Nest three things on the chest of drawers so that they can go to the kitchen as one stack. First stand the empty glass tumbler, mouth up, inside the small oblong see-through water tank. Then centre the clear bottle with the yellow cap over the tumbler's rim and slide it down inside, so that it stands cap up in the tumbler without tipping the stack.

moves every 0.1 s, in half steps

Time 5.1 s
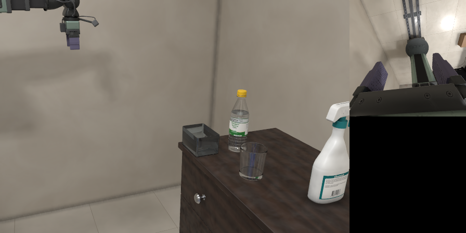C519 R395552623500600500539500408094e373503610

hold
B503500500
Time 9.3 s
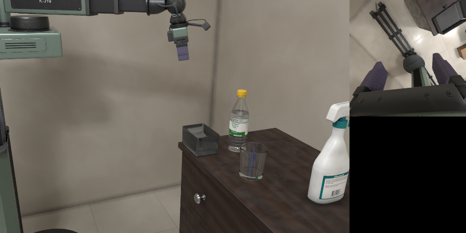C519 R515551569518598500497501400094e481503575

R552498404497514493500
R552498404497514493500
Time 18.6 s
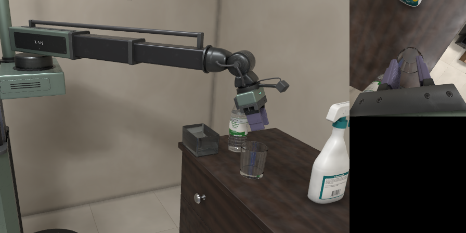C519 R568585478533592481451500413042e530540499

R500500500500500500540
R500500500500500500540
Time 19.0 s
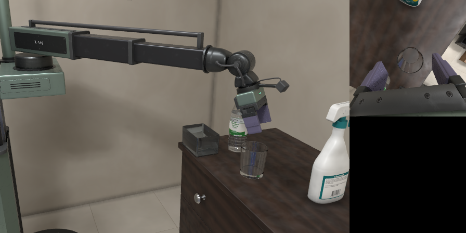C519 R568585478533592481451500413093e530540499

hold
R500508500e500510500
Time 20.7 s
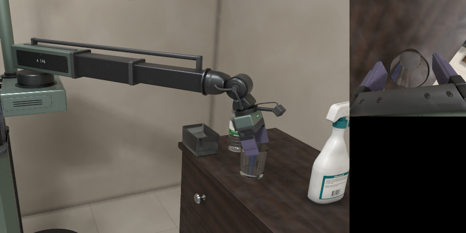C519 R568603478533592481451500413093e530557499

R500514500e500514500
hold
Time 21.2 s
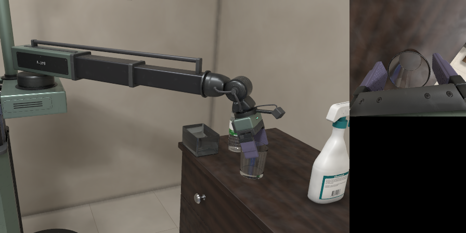C519 R568603478534592481451500413093e529558499

R496500501500500500460
hold
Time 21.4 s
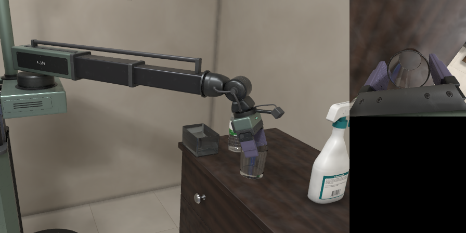C519 R567603478534592481451500413079e529558499

R500500500500500500460
R500500500500500500490
R500500500500500500490
R500500500500500500490
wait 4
R500496500
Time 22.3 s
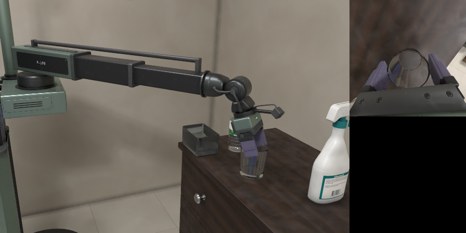C519 R567603478533592481451500413079e529558499

R500484500e500484500
R500466500e500468500
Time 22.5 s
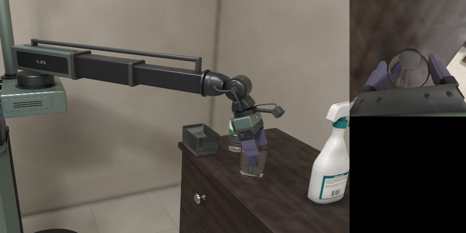C519 R567602478533592481451500413079e529557499

R500452500e499458503
R498442501e495456504
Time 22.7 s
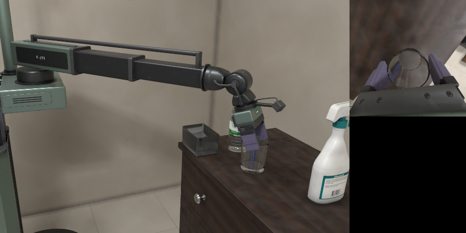C519 R567597478534592481451500413079e529552499

R498440501e493456505
R500442500e497458503
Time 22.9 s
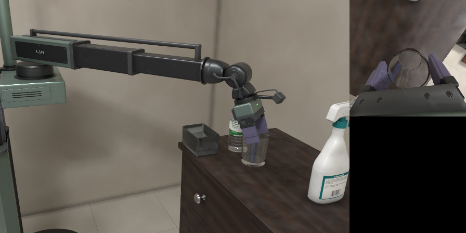C519 R567592478535592480451500413079e528547500

R500446500e500458500
R500452500e502458499
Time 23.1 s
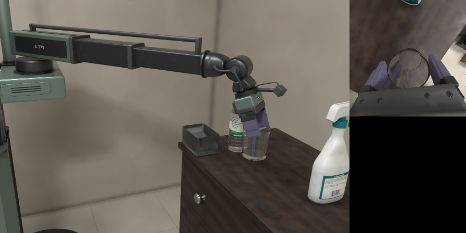C519 R567587478535592480451500413079e528542500

R498464501e504462499
R500482500
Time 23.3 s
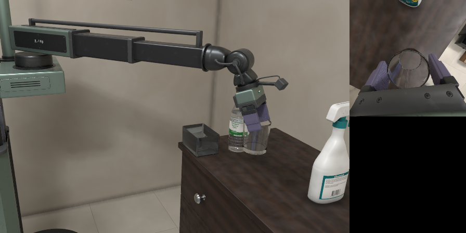C519 R567583478534592481451500413079e529538499

hold
hold
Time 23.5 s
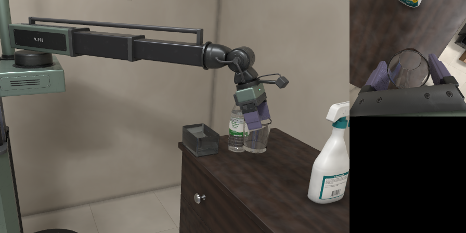C519 R567582478533592481451500413079e529537499

hold
hold
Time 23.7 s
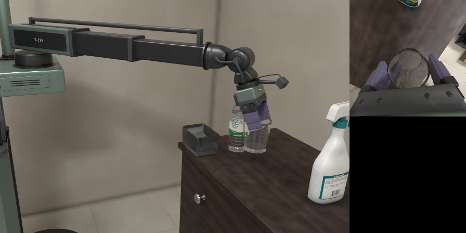C519 R567582478533592481451500413079e529537499

R481500505
R457500512500498500500
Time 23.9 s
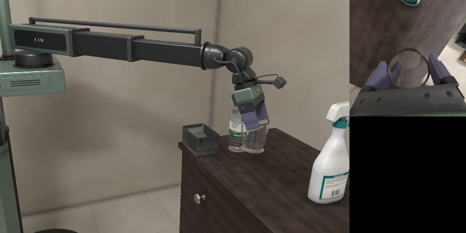C519 R565582479533592481451500413079e528537500

R436498522500496500500
R422500531500494500500
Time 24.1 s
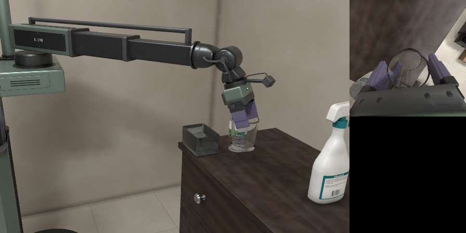C519 R557582482534592482453500412079e521537502

R417500542500494500500
R420500554500494500500
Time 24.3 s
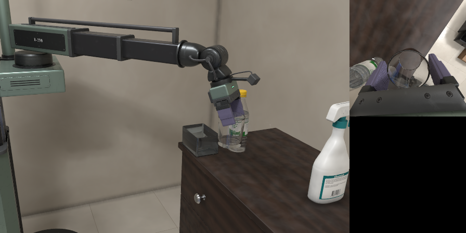C519 R547582487535592483455500411079e511537506

R428500563500494500500
R437500573500494500500
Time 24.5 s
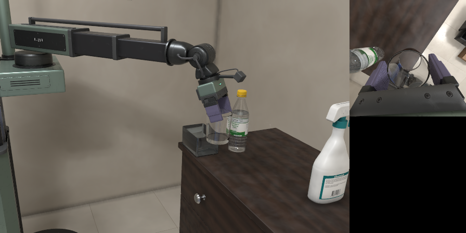C519 R540582494535592483457500410079e502537512

R451500580501494502500
R461500585501494502500
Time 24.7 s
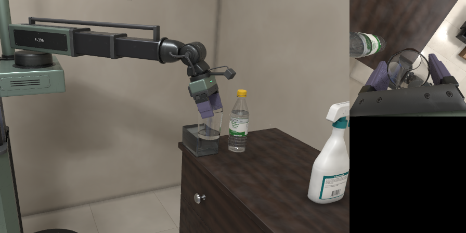C519 R535582503535592484459500409079e496537520

R472500590500494500500
R481500586500494500500
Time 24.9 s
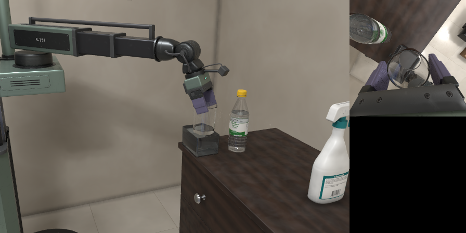C519 R532582513536592485461500408079e492537529

R489500568
R497500548500498500500
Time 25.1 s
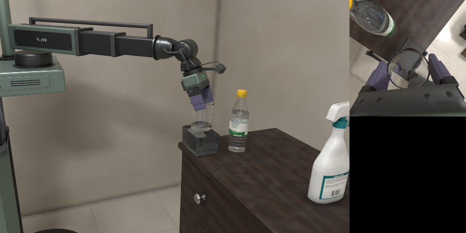C519 R531582520535592485462500408079e490537536

R498500524500498500500
hold
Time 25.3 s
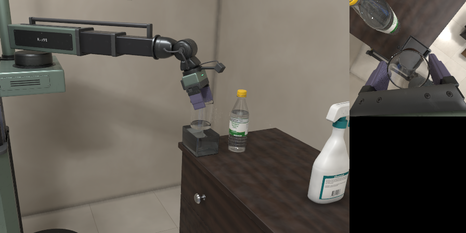C519 R531582522536592485463499407079e490537539

hold
hold
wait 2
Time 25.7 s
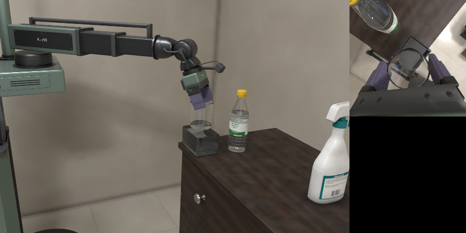C519 R531582522536592485463500407079e490537539

hold
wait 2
R500504500
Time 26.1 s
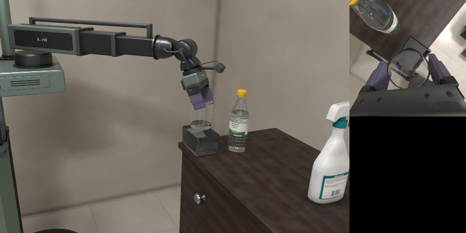C519 R531582522536592485463500407079e490537539

R500516500e500518500
R500532500e500532500
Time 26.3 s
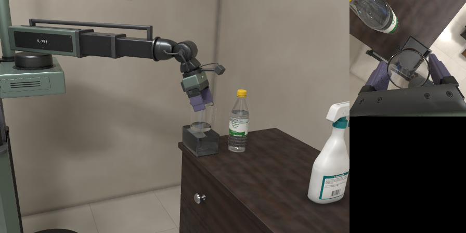C519 R531585522536592485463500407079e490539539

R500546500e502540499
R498556501e504544499
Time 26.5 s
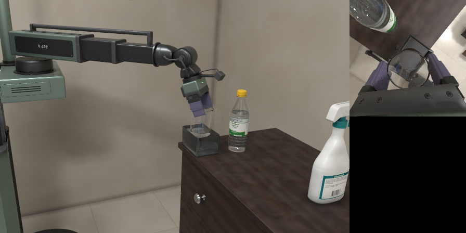C519 R531590522535593486463500407079e490543538

R498554501e504544499
R500554500e502542499
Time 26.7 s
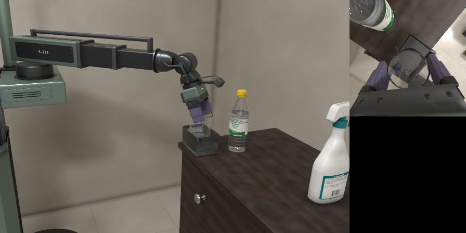C519 R531595522534593486463500407079e491548538

R500548500e500542500
R500536500e494540502
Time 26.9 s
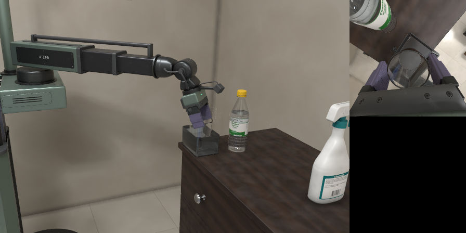C519 R531600522535593486463500407079e491553538

Re496520501
hold
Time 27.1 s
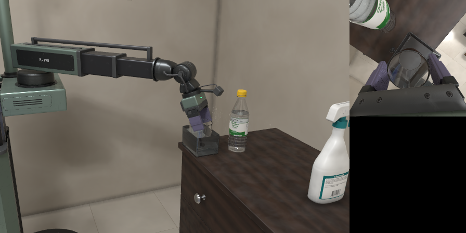C519 R531601522536592485463500407079e490556539

hold
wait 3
R498502501
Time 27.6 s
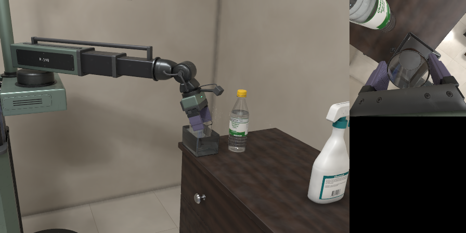C519 R531601522536592485463500407079e490556539

R498506501
R500506500
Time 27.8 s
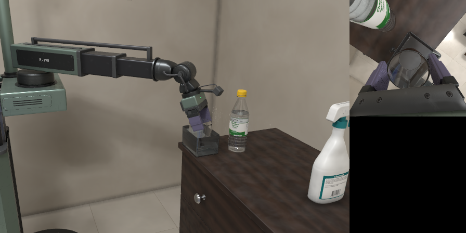C519 R531601522536592485463500407079e490556539

R500506500
R500506500
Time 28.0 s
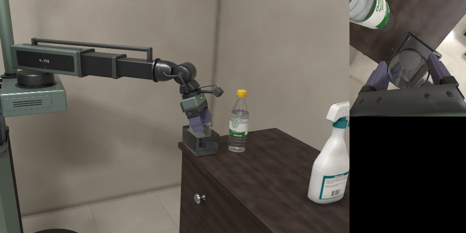C519 R531602522536592485463500407079e490557539

hold
hold
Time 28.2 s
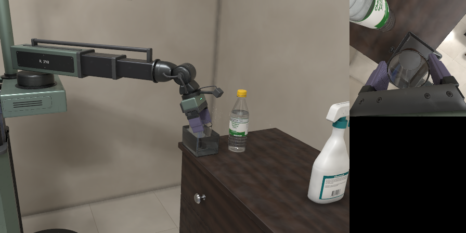C519 R531602522536592485463500407079e490557538

hold
R500498500
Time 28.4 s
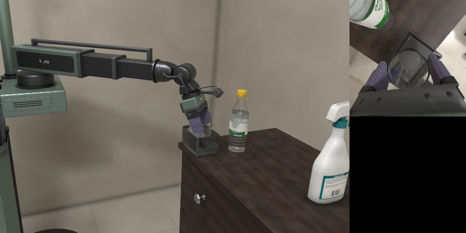C519 R531602522536592485463500407079e490557538

hold
hold
hold
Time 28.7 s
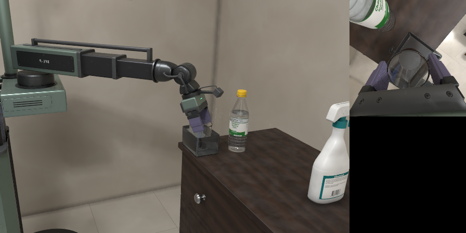C519 R531602522536592485463500407079e490557538

R500502500500500500515
hold
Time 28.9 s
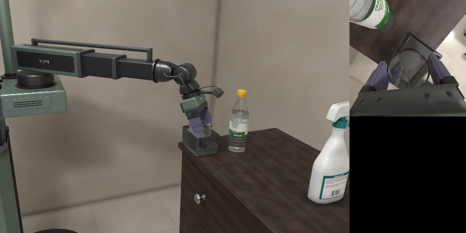C519 R531602522536592485463500407079e490557538

hold
hold
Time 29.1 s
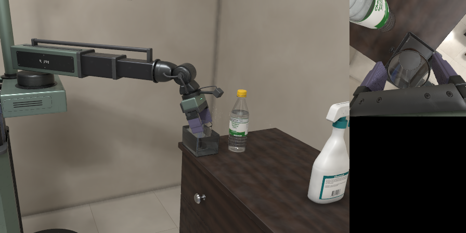C519 R531602522536592485463500407094e490557538

hold
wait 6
R500492500e500492500
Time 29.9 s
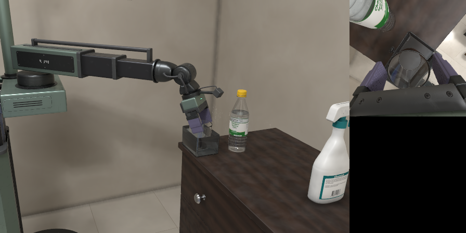C519 R531602522536592485463500407094e490557538

R500478500e500478500
R500466500e500466500
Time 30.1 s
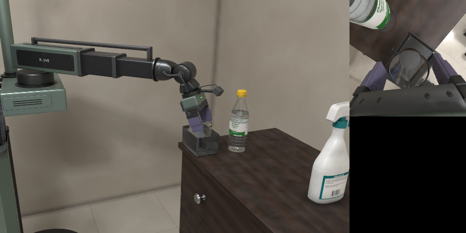C519 R531600522536592485463500407094e490555538

R500456500e498460501
R500446500e494458502
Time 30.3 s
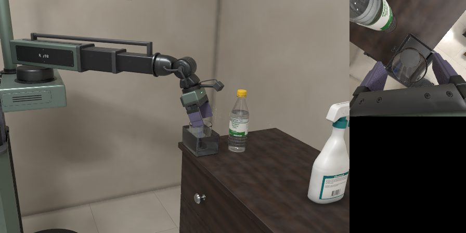C519 R531596522536592485463500407094e490551538

R500444500e494456502
R500444500e496458501
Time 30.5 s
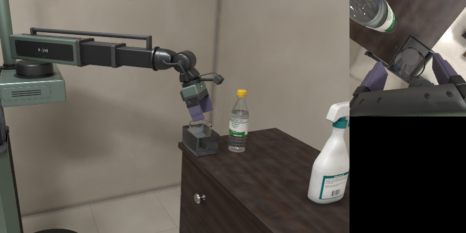C519 R531590522537592485463500407094e490546539

R500446500e498458501
R500446500e498458501
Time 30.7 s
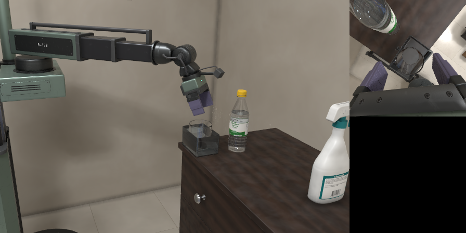C519 R531585522537592485463500407094e489541539

R500448500e500458500
R500448500e500458500
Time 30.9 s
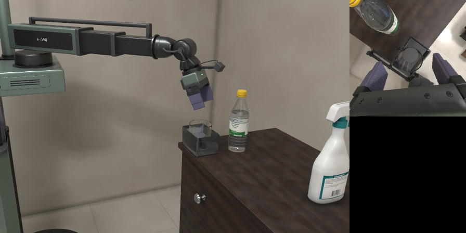C519 R531580522537592485463500407094e490536539

R500448500e500458500
R500446500e498458501
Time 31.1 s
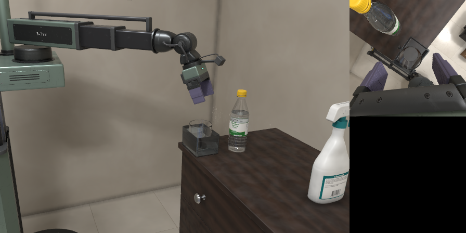C519 R531575522537592485463500407094e490531539

R500446500e498458501
R500448500e500458500
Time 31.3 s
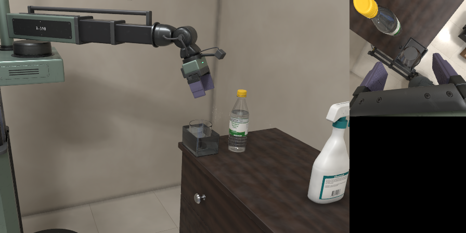C519 R531570522537592485463500407094e490526539

R500456500e504458499
R500468500e506466498
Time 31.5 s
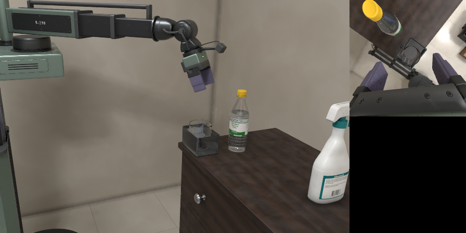C519 R531566522536592485463500407094e490521539

hold
hold
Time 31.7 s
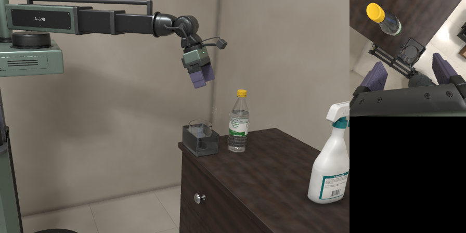C519 R531564522536592485463500407094e490519538

hold
R500500500
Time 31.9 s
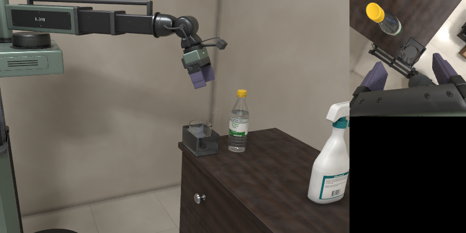C519 R531564522536592485463500407094e490519538

hold
R502500499
R517500500
